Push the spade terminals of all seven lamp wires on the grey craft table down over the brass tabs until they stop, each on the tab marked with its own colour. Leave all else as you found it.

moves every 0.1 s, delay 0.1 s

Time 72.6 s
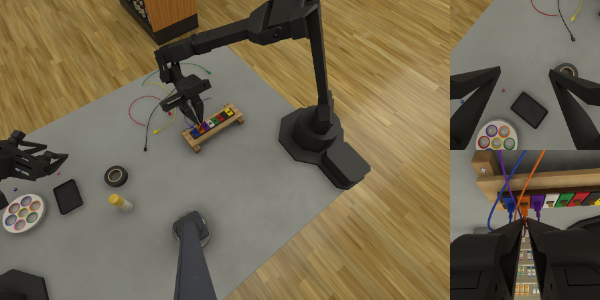C563 R482647345543579455579492561005 L390633316517582554594503465066

hold
R498492496500499504500
hold
hold
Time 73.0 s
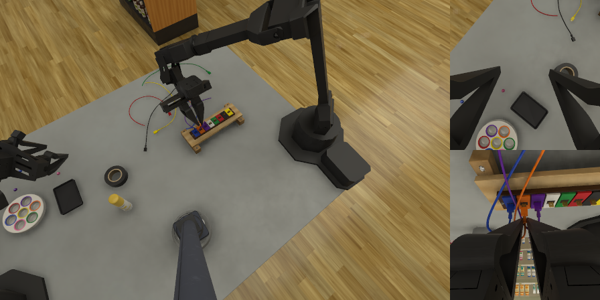C563 R482647345543579455579492561005 L390633316517582554594503465066

hold
R502506505502499500500
R505520512505499498500
R508528514506498496500
R511534513507497494500
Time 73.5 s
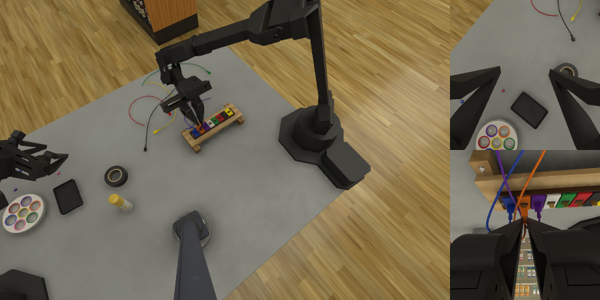C563 R482648345542579456579492561005 L390633316517582554594503465066

R512534509506497493500
R514531505504496493500
R497493500500500502500
hold
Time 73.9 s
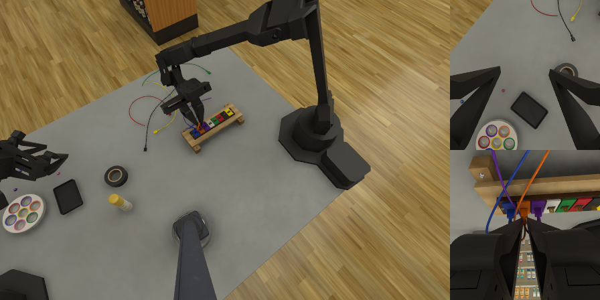C563 R482649345543580457578492562005 L390633316517582554594503465066

hold
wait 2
R497494500500500502495
hold
R497493500501500503500
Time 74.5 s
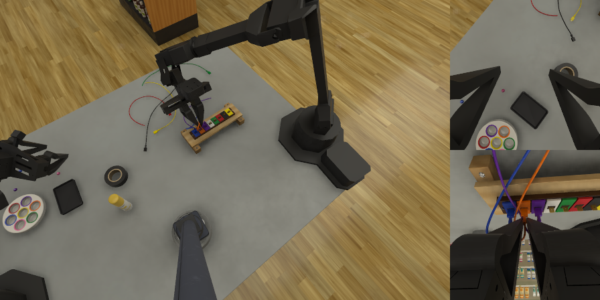C563 R482649345542580457578492562004 L390633316517582554594503465066

R497492500500500503500
R496489499
R495486498499501504500
hold
R495485498
hold
hold
R495485498499501504520
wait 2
R495487500
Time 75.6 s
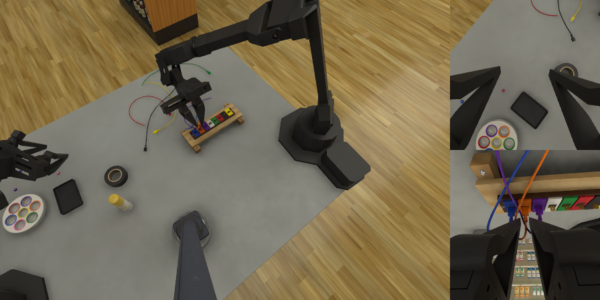C563 R482648345542579456579492561016 L390633316517582554594503465066

hold
hold
R492482505501500505500
R487474514502501506500
R484467525507509501500
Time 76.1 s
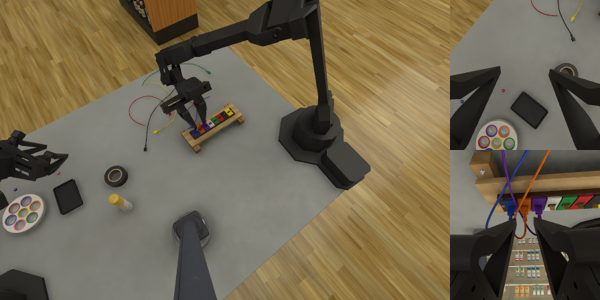C563 R481647345542579456578492562023 L390633316517582554594503465066

R484466536515524492500
R488469542523539482500
R492475543529550476500
R496482543532555473500
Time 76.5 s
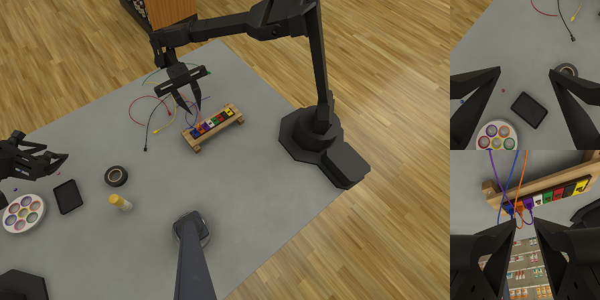C563 R478639356541581459591468528023 L390633316517582554594503465066

R497486543534557472500
R498488545534558472500
R499491549534558472500
R500493553535559473500
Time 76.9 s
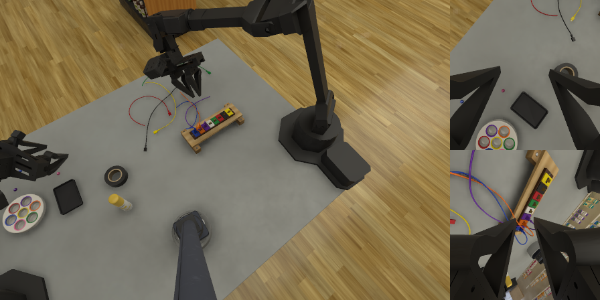C563 R478637367543582462574444464023 L390633316517582554594503465066

R501496558535560473500
R501498562536560474500
R501502566536560474500
R501506570536559475500
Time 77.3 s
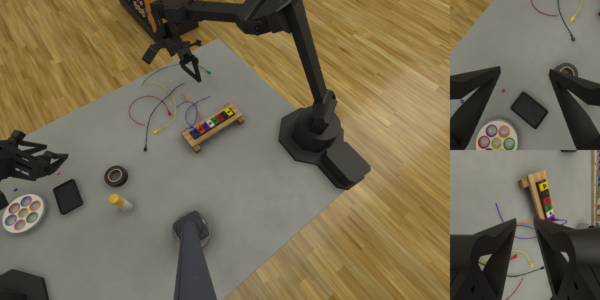C563 R478638386546582465503459409023 L390633316517582554594503465066

R501511574535559476500
R502518575532554479500
R503524572527545484500
R505530559519531490500
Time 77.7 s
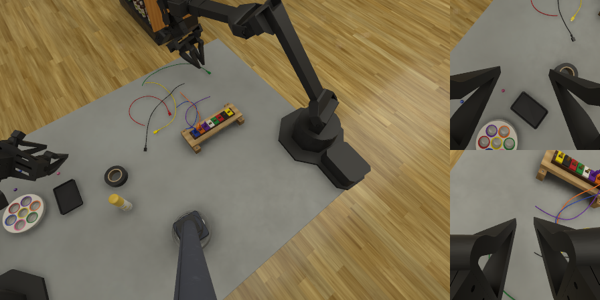C563 R479644405547581466447495415023 L390633316517582554594503465066

R505533540511517495500
R504527523
R500516511
hold
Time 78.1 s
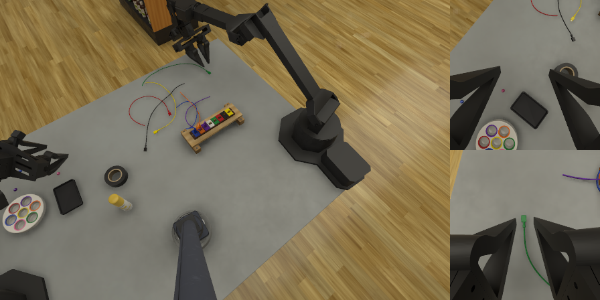C563 R481656418547581466432509428023 L390633316517582554594503465066

hold
hold
R501493500502500502500
R502492497503499503500
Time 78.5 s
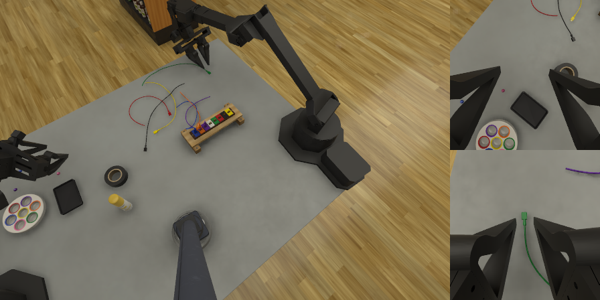C563 R481657418547581466432509428023 L390633316517582554594503465066

R504494496504499503500
R503492497
R501495498504499503500
R499499498503499502500
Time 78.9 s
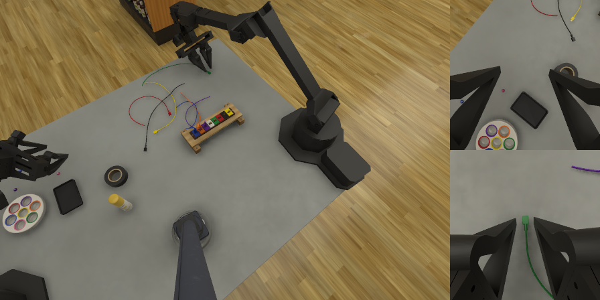C563 R483661416547582467432510427023 L390633316517582554594503465066

R497496499
R496492499
hold
hold
